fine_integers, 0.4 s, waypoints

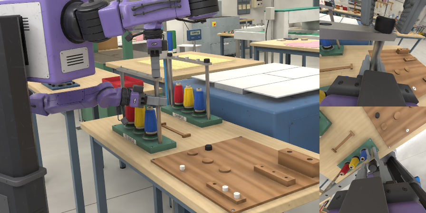R 393 -196 280, 0 -1 -100, -78 -62 1, 37. L 406 -210 176, 69 -70 -20, -71 -70 0, 20. Base. Camera -784 -1088 534, 77 58 -25, 59 -81 -6
39255,-19617,28033,28239,-13595,-24,3720,40623,-20982,17578,19495,-8074,15958,1967,0,0,0

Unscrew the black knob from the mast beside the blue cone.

39275,-19613,28095,28068,-13943,-21,20,40660,-20922,17622,19526,-8077,15958,0,-21,4,0
